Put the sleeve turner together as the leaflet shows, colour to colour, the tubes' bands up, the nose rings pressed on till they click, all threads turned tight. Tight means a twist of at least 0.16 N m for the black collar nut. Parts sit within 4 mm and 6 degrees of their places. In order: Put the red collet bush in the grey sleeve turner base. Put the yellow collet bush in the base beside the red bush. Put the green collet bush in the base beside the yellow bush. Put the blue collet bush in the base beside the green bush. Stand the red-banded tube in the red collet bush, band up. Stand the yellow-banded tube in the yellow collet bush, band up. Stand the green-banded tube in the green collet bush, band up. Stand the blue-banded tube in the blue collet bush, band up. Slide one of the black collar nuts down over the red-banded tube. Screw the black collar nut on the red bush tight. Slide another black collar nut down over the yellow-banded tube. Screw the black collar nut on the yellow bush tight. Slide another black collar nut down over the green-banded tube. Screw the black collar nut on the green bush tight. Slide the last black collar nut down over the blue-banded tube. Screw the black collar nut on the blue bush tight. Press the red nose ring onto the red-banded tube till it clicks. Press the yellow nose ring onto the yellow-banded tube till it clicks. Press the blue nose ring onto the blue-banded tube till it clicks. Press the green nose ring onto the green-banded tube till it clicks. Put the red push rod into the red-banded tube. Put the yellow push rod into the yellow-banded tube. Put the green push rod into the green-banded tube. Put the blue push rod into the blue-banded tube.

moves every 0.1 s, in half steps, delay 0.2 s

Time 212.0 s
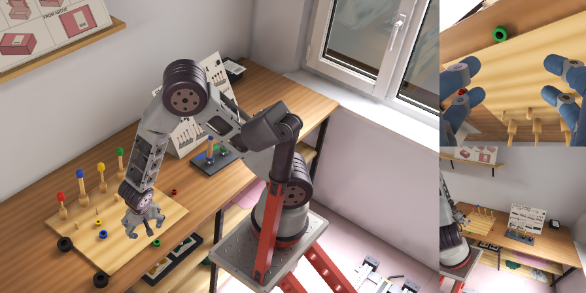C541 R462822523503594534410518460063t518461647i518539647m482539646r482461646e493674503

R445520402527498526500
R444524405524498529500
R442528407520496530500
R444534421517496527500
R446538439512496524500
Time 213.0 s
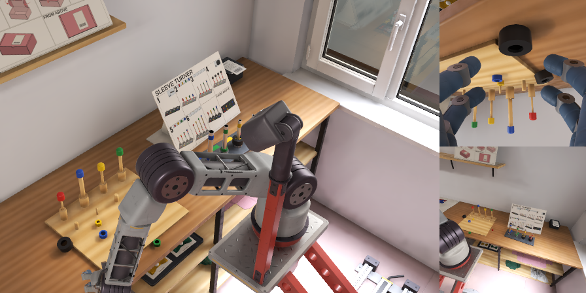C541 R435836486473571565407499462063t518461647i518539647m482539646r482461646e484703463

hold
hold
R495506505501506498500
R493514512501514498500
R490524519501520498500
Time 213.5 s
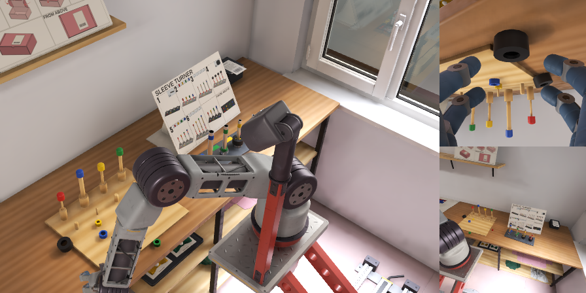C541 R433838487473571565408499462063t518461647i518539647m482539646r482461646e482706463

R491526523500518500500
R492530525500512500500
R492528527t500502500i500498500m500498500r500502500
R495522520t500503500i500496500m500496500r500504500
R497512513t500513498i500482497m500482497r500518497
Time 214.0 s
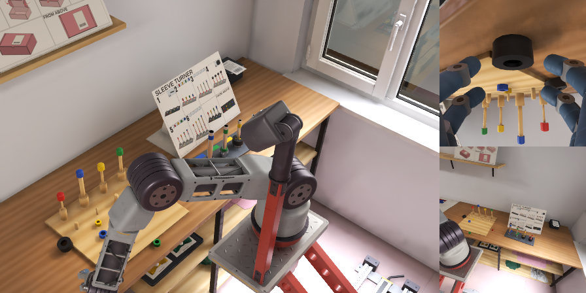C541 R431844492482571568403500475063t518461647i518539647m482539646r482461646e477714466

R498506507t500502500i500498500m500498500r500502500
hold
R500500500i500507501
Rt500502500i500498500m500498500r500502500
Rt500507500i500492500m500492500r500508500
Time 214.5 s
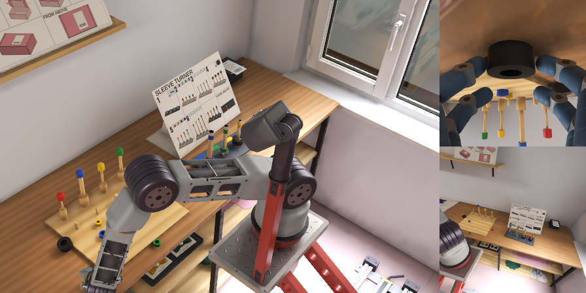C541 R430847495482571568403501475051t518466647i518533646m482532646r482467646e476715467

Rt500510500i500489500m500489500r500511500
Rt500511500i500489500m500490500r500511500
Rt500506498i500492498m500494498r500506498
Rt500517494i500474491m500480492r500520492
Rt500527489i500459481m500468484r500532484
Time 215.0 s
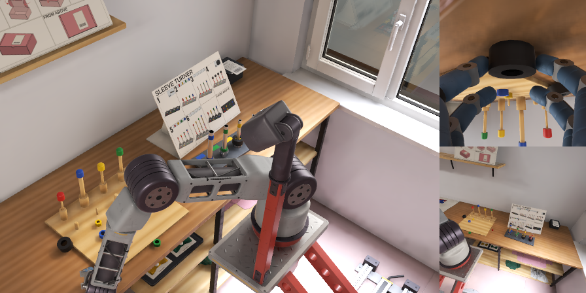C541 R430847495482571568403500475044t518471647i518530647m482525646r482475646e476715467

Rt500530487i500457479m500469484r500531484
Rt500534486i500454477m500479489r500521489
R500492500r500519491
R500484500
R500470500
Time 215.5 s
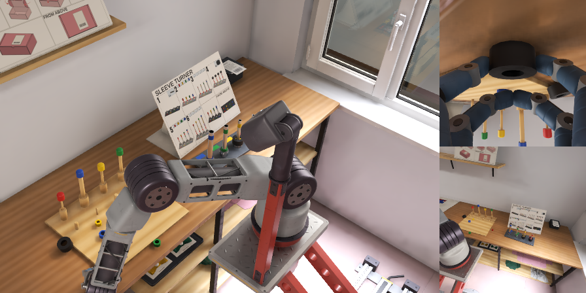C541 R430847495482571568403500475040t518473646i518528646m482505638r482495639e476715467

R500464500
R500468500
R500478500
hold
R500496500
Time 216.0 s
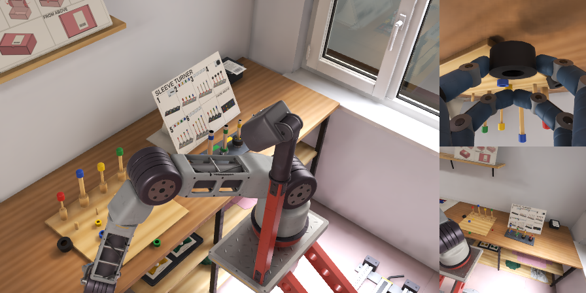C541 R430840495482571568403500474040t518473646i518529646m482505640r482495640e478710468

hold
hold
R510490514499500496500
R520480532496500493500
R534472556493500487500
R544472572488498482500
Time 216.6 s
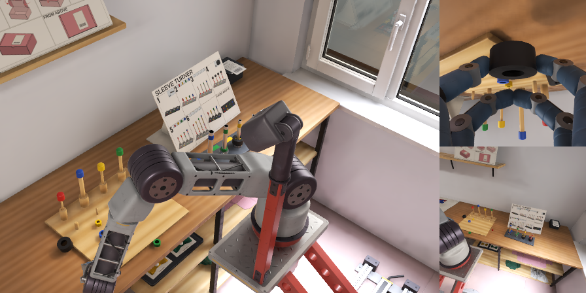C541 R431838496483571568403501474040t518473646i518529646m482505640r482495640e479708469

R552470586483496480500
R555468592480496478500
R558466595479496480500
R558466595477496483500
R560466595476496485500
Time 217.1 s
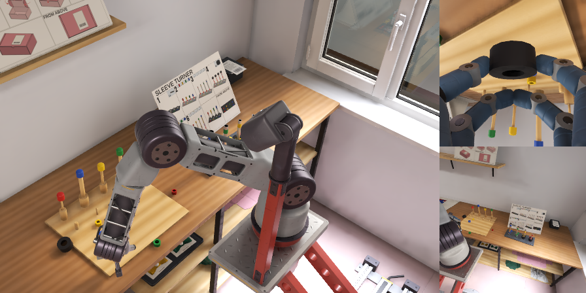C541 R443831514492580559405512471040t518473646i518529646m482505640r482495640e481693485

R558468595476494487500
R560468595475492492500
R560468595476492494500
R560466596477492497500
R560468596480492501500
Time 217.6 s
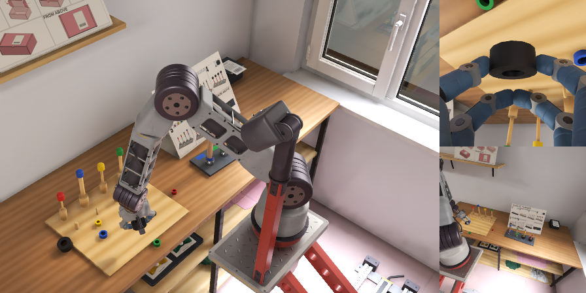C541 R458823537499591541408516463040t518473646i518529646m482505640r482495640e490677510

R562468594481490505500
R561468592483488508500
R562468594489488513500
R559470591491490514500
R546476569495492512500
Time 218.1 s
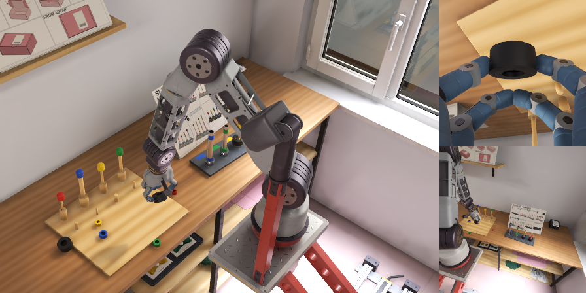C541 R473815560494597523412506453040t518473646i518529646m482505640r482495640e507665533

R530484546498494509500
R520488532501496506500
R520488532501496506500
R520488532501496506500
R522490532499496506500
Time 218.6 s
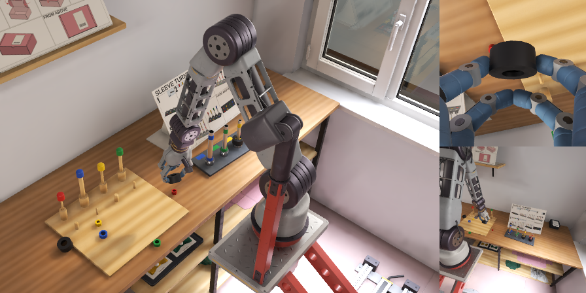C541 R483810576483597518415495447040t518473646i518529646m482505640r482495640e521660544

R525488535502496508500
R528486540504496509500
R531484544505494511500e537492516
R532486548507494511500
R545474565510494514500
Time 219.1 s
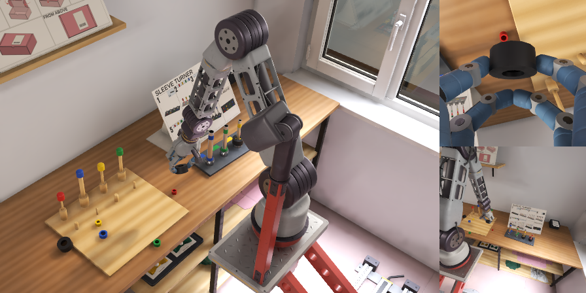C541 R489806585477596518418490444040t518473646i518529646m482505640r482495640e529659547

R550478587514492515500
R562468588518490516500
R561468590520492516500
R561470592522494513500
R561470592523494511500
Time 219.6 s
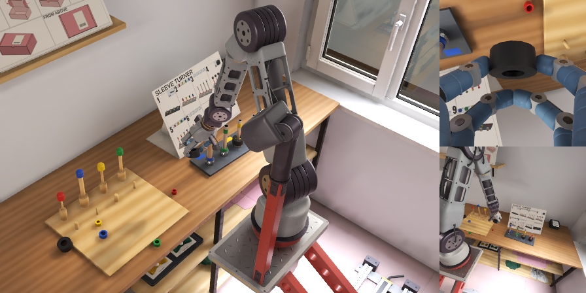C541 R500801602464590525423486438040t518473646i518529646m482505640r482495640e541657554

R561472592525496508500
R561476592526496506500
R561482592526498504500
R561490590523498503500
R556502585519500502500
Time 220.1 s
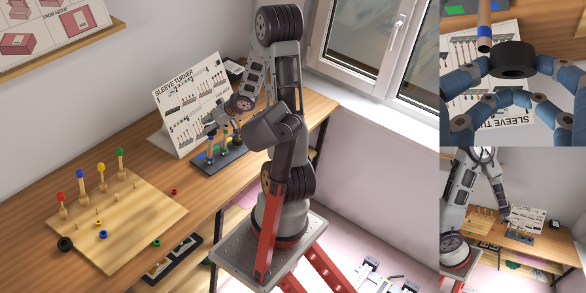C541 R515793625454579540427492432040t518473646i518529646m482505640r482495640e554658561

R549514575515500503500
R534526556509500502500
R523534536505500503500
R511532518
R506524509500500502500
